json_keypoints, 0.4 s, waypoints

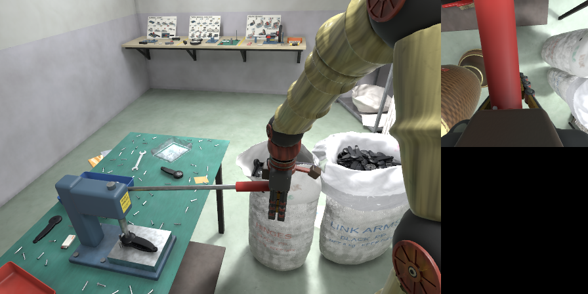R 323 -328 950, 3 -7 -100, 30 -95 8, 17. Base. Camera 123 233 1532, 48 -70 -53, -84 -55 -4
{"arm": {"points": [319.4, -319.5, 1069.9, 317.6, -310.2, 948.9, 329.0, -345.8, 951.8]}, "base": [0.0, 0.0, 0.000]}

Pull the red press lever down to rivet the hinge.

{"arm": {"points": [321.0, -322.7, 1068.1, 319.1, -312.7, 947.1, 330.4, -348.3, 949.7]}, "base": [-0.1, 0.2, 0.000]}
